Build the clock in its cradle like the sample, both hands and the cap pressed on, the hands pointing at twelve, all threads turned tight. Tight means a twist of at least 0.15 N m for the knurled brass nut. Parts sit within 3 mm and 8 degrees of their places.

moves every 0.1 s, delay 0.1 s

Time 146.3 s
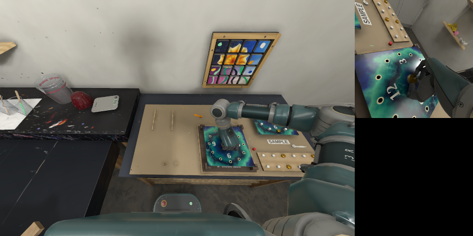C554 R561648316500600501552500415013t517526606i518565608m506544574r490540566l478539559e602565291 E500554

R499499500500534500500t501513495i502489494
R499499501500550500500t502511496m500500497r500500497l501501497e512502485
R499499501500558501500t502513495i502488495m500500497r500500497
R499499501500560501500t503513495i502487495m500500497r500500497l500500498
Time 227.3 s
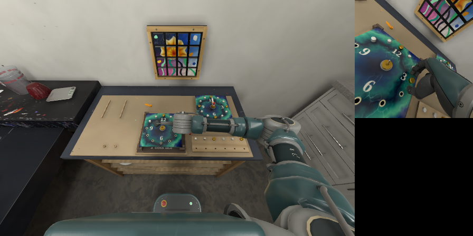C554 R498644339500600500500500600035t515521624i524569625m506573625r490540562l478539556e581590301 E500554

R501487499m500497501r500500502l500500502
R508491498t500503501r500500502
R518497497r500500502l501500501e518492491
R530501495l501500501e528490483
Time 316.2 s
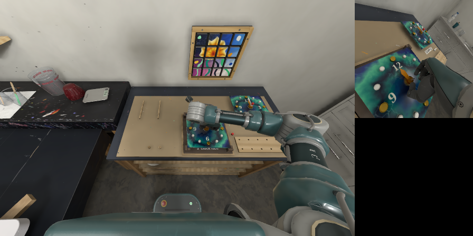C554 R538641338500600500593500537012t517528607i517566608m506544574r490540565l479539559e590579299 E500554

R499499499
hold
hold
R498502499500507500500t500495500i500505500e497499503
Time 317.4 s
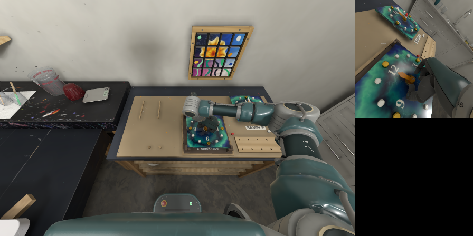C554 R538645338500600500600500497019t517523607i517571608m506544574r490540566l479539560e584576304 E500554

R499509499500509500500
R499505498
hold
R499500499500500500500
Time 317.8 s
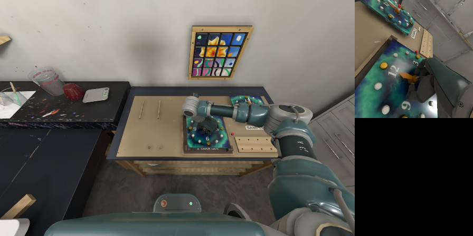C554 R538648338500600500599500486019t517523607i517571608m506544574r490540566l479539560e582579304 E500554

hold
hold
hold
Rt500505500i500495500
hold
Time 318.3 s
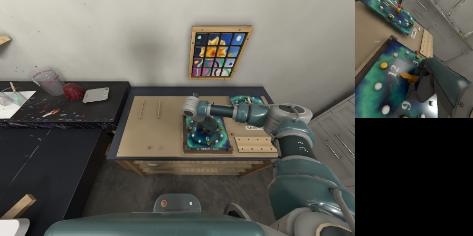C554 R538648338500600500599500486019t517523607i517570608m506544574r490540566l479539560e582579304 E500554

Ri500495500
Rt500502500i500500499
hold
R499499499500499500500t500500498i501496498
R499499499500497500500t501505497i502490497m500499497r500501498l500501498
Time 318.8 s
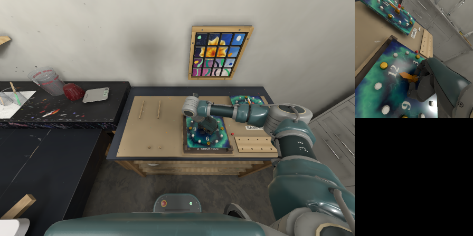C554 R538648338500600500599500486013t517528607i517567608m506544574r490540566l479539560e582579304 E500554

R500500499500495500500t501511495i503485494m500500497r500500497l501500497
R499500499501493500500t501512495m500500497r500500497l501500497
R499500500501493500500t500514495i502485493m500500497r500500497l501501497
R499500500500493500500m500500497r500500497l501500498
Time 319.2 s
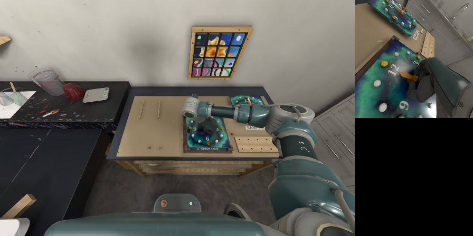C554 R538648338500600500600500495011t519529606i518565608m507544570r490540562l479540556e583578304 E500554

R499500500500492499500i503484492m500500497r500500497l500500498
R499500500500492499500m500500497r500500497l500500498
R499500500500492500500
R499501500500493500500t498513494m500500497r499501498l500501498
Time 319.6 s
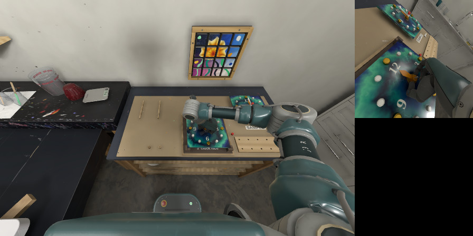C554 R538648338500600500600500504010t520529606i518565608m507544567r491540559l479540554e584578304 E500554

R499501500500492500500
R499501500500492500500
R499501499500492500500m500501498r500501499l500501499
R499501499500492500500
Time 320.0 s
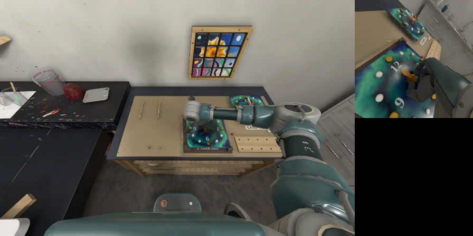C554 R538648338500600500599500515011t521529606i519565608m507544564r490541557l478541552e585577303 E500554

R499501500500492500500
Rr500502499
hold
hold
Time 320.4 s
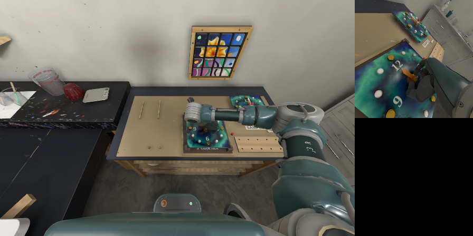C554 R538648338500600500598500521011t520529606i519565608m507545563r490543556l478542551e586576303 E500554

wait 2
R499501499500494500500t497516492i503482489e502495500
R499501499500489500500i503481489
R499501499500486500500t497517492
R499501499500486500500
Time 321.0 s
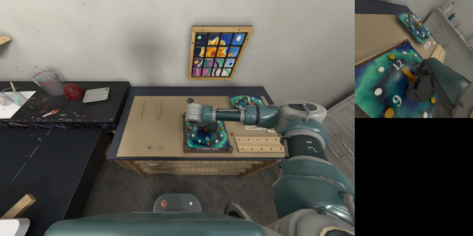C554 R538648338500600500595500530011t520529606i517565608m507545563r490543556l478542551e588574302 E500554

R499501499500486499500
R499501499500486499500
R499501499500486500500
R500501499500486500500
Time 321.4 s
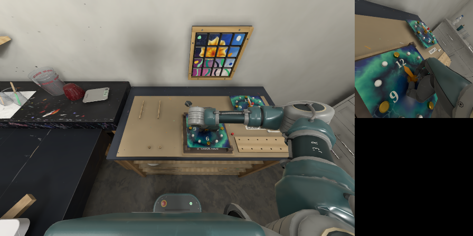C554 R539648338500600500588500548011t520529607i517565608m507545563r490543556l478542551e590573301 E500554

R500501499500486500500
R499501499500486500500e507492496
R499501499500487500500
R499501499500487499500
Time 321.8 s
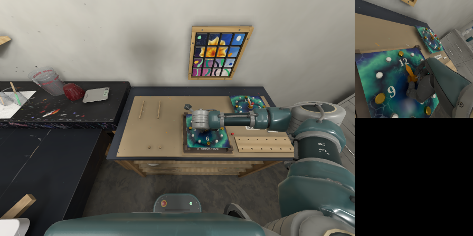C554 R539648339500600500579500561011t520529607i517565608m507545563r490543556l478542551e593571299 E500554

R499501499500486499500
R500501499500487500500
R500501498500492500500
hold
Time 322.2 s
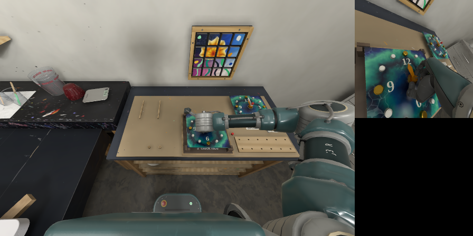C554 R539648339500600500567500575011t519529607i517565608m507545563r490543556l478542551e596569297 E500554

hold
hold
Rt497517491i504480488
hold
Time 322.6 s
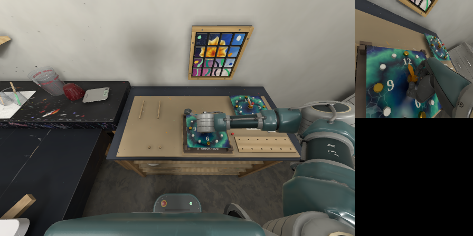C554 R539648339500600500565500576011t519529607i518565608m507545563r490543556l478542551e596568296 E500554

hold
R499501498t499509496i501489495
R499501498500501500500t501500500i499500500
R499501498500502500500t501499500i499501500
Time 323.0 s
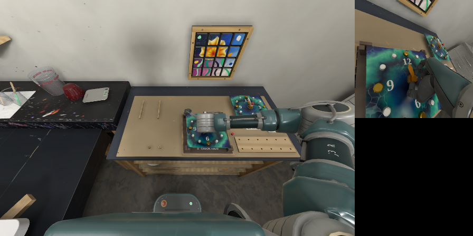C554 R539648339500600500565500576011t518529607i518565608m507545563r490543556l478542551e596568297 E500554

R499501498500504500500t501498500i499502500
R499501499500509500500t500497501i499502500
R499500499500517500500t500497500i500503500
R498499499500531500500t500497500i500504500e482510513
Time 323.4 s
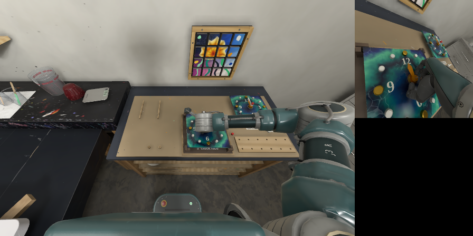C554 R539648338500600500574500567016t519526607i517568608m507545563r490543556l478542551e594570298 E500554

R498499499500544500500t499498500m500499503r500498502l500499501
R497500499500550499500t499499500i500501500m500499506r500499504l501497503
R498500499499550499500m500500506r500497504l501498505e477518511
R498500499499542500500t499500499i499499499m500500506r500499506l500499503
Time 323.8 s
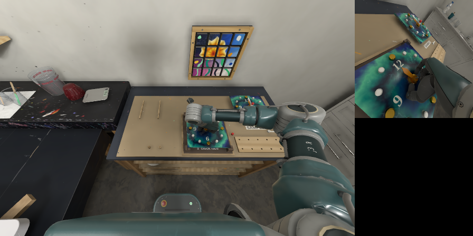C554 R538648338500600500599500516018t518524607i518571608m507544567r490542559l479539553e587576302 E500554

R499499499500532500500m500500505r500500504l500500502e488505506
R499500498500518500500t499500500m500500504r500500504l500500502
hold
Rr500500502l501500502
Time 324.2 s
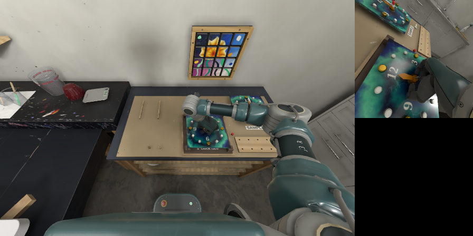C554 R538648338500600500597500477018t517524606i517570608m507544573r490540564l478539557e582579305 E500554

Rm500500501
Rt500503500i500497500l500500502
Rt501505500i501495500
R500499500500499499500l500500501
R500499499500498499500i500501500
